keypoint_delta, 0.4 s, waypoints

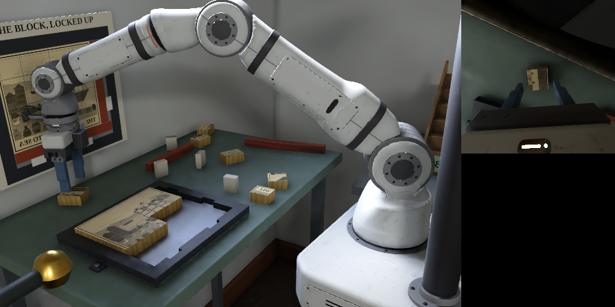R -364 408 904, 0 100 0, 10 0 99, 62. Base. Camera 461, -1 37 93, 100 4 0

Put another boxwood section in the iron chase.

R501524499499499500499499500 B500500500
